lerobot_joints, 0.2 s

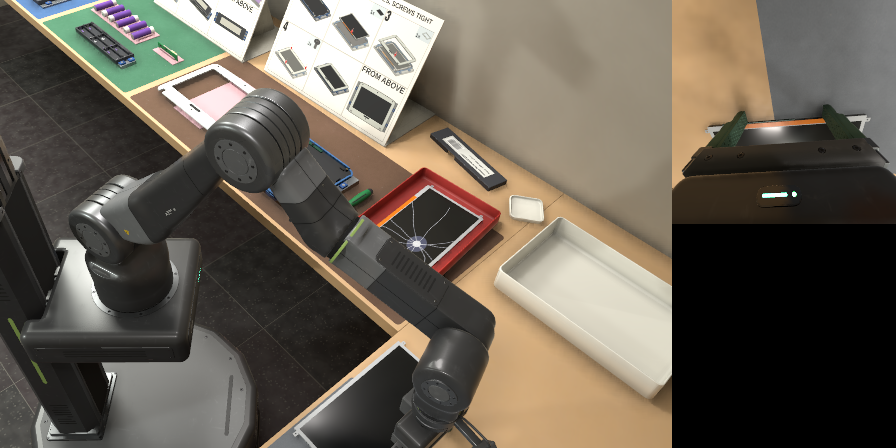R joints 31 52 60 0 69 18, 560 -377 12, 0 0 -100, -75 -66 0, 110. Torso joints 348. Base. Camera 370 -765 900, 7 69 -72, 100 -4 5
{"j1.pos": 31.0, "j2.pos": 51.5, "j3.pos": 60.0, "j4.pos": 0.0, "j5.pos": 68.6, "j6.pos": 18.0, "grip.pos": 100, "t1.pos": 348.3, "forward.pos": 0.0, "left.pos": 0.0, "turn_left.pos": 0.0}

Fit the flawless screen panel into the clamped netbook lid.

{"j1.pos": 30.5, "j2.pos": 49.3, "j3.pos": 64.1, "j4.pos": 0.0, "j5.pos": 66.7, "j6.pos": 18.5, "grip.pos": 100, "t1.pos": 348.2, "forward.pos": 0.0, "left.pos": 0.0, "turn_left.pos": 0.0}
